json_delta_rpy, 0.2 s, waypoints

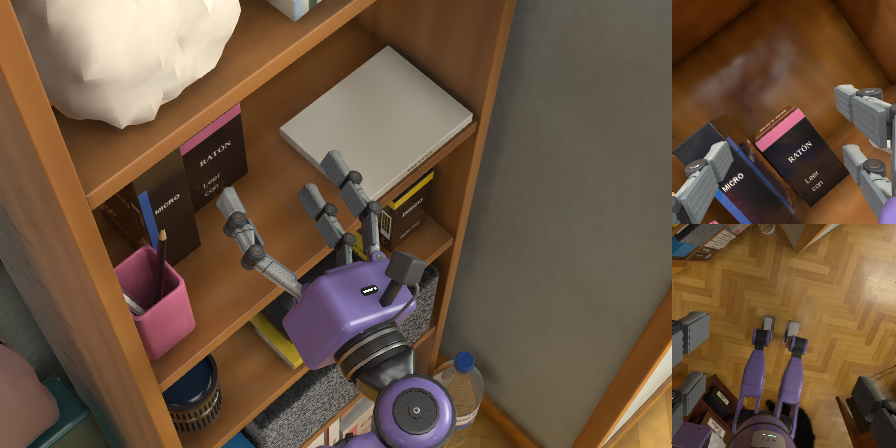R 419 33 594, 0 0 -100, 0 -100 0, 128. L 553 469 400, 85 51 10, 50 -74 -44, 98. Camera 31 404 1267, 49 1 -87, 3 -100 0

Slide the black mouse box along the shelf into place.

{"right": {"position": {"x": 0.1, "y": 0.1, "z": 0.1}, "rotation": {"roll": 0.0, "pitch": 0.1, "yaw": 0.0}}, "left": {"position": {"x": 28.3, "y": 4.5, "z": -18.1}, "rotation": {"roll": -13.2, "pitch": -4.0, "yaw": 14.0}}}
